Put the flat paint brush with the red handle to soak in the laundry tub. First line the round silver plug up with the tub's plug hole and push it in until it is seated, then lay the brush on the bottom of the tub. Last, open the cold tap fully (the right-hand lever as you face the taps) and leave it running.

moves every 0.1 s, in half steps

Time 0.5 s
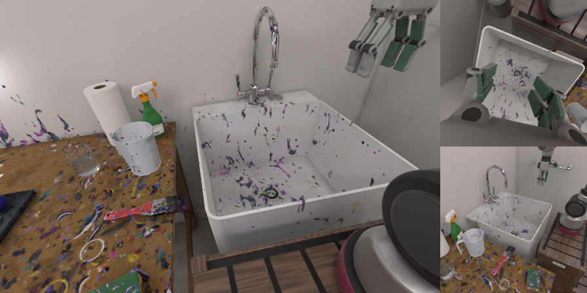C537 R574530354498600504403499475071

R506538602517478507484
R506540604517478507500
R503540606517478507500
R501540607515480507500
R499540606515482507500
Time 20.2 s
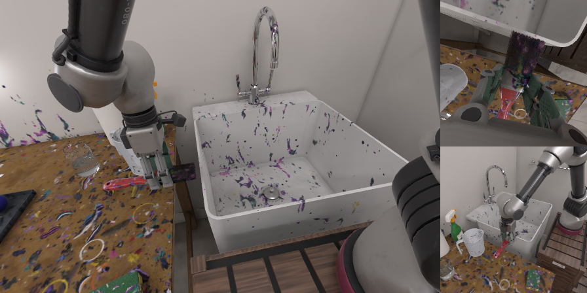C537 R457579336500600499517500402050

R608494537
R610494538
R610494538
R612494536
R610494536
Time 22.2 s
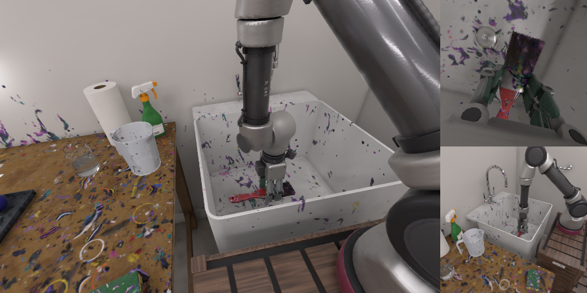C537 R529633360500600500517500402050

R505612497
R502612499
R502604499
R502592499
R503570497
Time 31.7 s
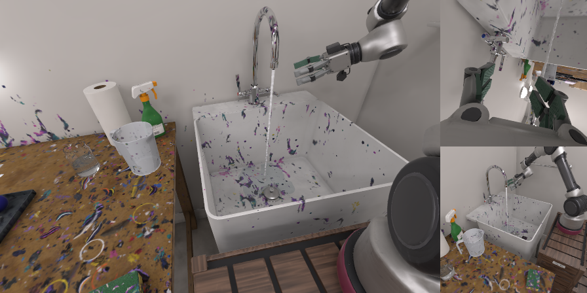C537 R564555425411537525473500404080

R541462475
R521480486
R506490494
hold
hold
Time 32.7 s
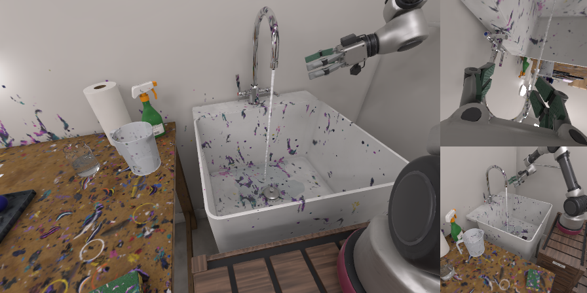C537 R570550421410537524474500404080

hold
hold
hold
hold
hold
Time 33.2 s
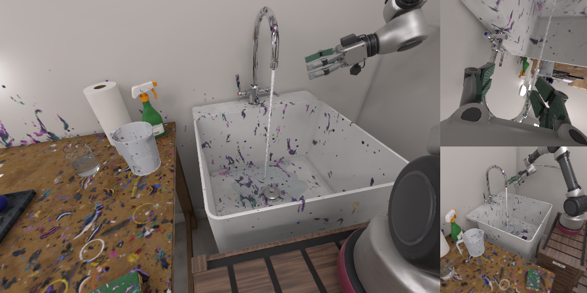C537 R570550421410537524474500404080

hold
hold
hold
hold
hold
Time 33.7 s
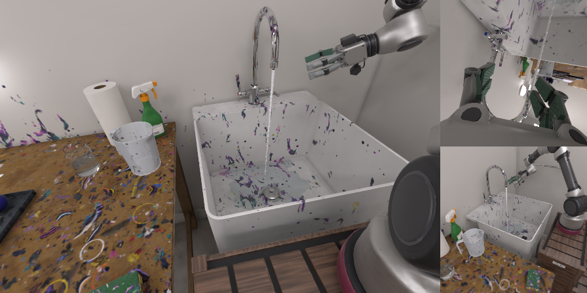C537 R570550421410537524474500404080

done
